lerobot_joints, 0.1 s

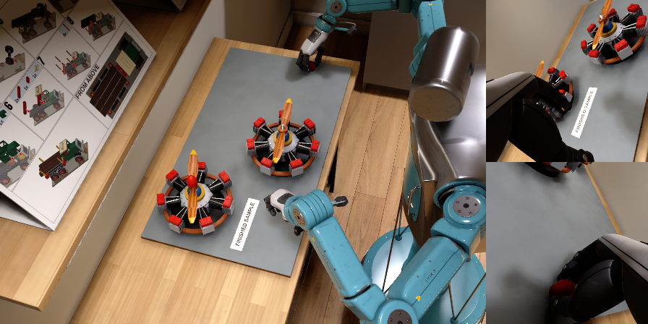R joints 123 104 -118 99 111 -56 -49, 406 -512 29, 0 0 -100, 81 58 0, 19, tips 16 30 124, 21 64 125, 4 65 125. L joints 89 54 -48 112 91 -85 4, 496 201 215, 0 1 -100, -62 78 1, 63, tips 15 -8 124, 21 -86 125, 4 -86 126. Torso joints 212. Base. Camera 491 908 1427, 8 -59 -81, -100 -3 -7
{"right_j1.pos": 123.0, "right_j2.pos": 104.0, "right_j3.pos": -117.7, "right_j4.pos": 98.8, "right_j5.pos": 111.1, "right_j6.pos": -56.3, "right_j7.pos": -49.2, "right_grip.pos": 20, "right_thumb_x.pos": 15.6, "right_thumb_y.pos": 30.3, "right_thumb_z.pos": 124.0, "right_index_x.pos": 21.0, "right_index_y.pos": 64.1, "right_index_z.pos": 125.5, "right_middle_x.pos": 4.4, "right_middle_y.pos": 65.0, "right_middle_z.pos": 125.3, "left_j1.pos": 89.0, "left_j2.pos": 54.1, "left_j3.pos": -48.0, "left_j4.pos": 112.4, "left_j5.pos": 91.5, "left_j6.pos": -85.1, "left_j7.pos": 4.4, "left_grip.pos": 65, "left_thumb_x.pos": 15.1, "left_thumb_y.pos": -7.7, "left_thumb_z.pos": 124.2, "left_index_x.pos": 21.2, "left_index_y.pos": -85.6, "left_index_z.pos": 125.3, "left_middle_x.pos": 3.8, "left_middle_y.pos": -85.5, "left_middle_z.pos": 125.5, "t1.pos": 211.9, "forward.pos": 0.0, "left.pos": 0.0, "turn_left.pos": 0.0}

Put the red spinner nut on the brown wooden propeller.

{"right_j1.pos": 123.4, "right_j2.pos": 103.6, "right_j3.pos": -115.0, "right_j4.pos": 99.3, "right_j5.pos": 111.5, "right_j6.pos": -59.8, "right_j7.pos": -48.4, "right_grip.pos": 5, "right_thumb_x.pos": 16.3, "right_thumb_y.pos": 43.2, "right_thumb_z.pos": 120.7, "right_index_x.pos": 20.9, "right_index_y.pos": 55.3, "right_index_z.pos": 122.5, "right_middle_x.pos": 4.8, "right_middle_y.pos": 60.1, "right_middle_z.pos": 123.4, "left_j1.pos": 88.9, "left_j2.pos": 54.2, "left_j3.pos": -48.0, "left_j4.pos": 112.4, "left_j5.pos": 91.5, "left_j6.pos": -85.1, "left_j7.pos": 4.4, "left_grip.pos": 66, "left_thumb_x.pos": 15.1, "left_thumb_y.pos": -7.4, "left_thumb_z.pos": 124.2, "left_index_x.pos": 21.2, "left_index_y.pos": -85.2, "left_index_z.pos": 125.2, "left_middle_x.pos": 3.8, "left_middle_y.pos": -85.7, "left_middle_z.pos": 125.6, "t1.pos": 211.9, "forward.pos": 0.1, "left.pos": 0.0, "turn_left.pos": 0.0}
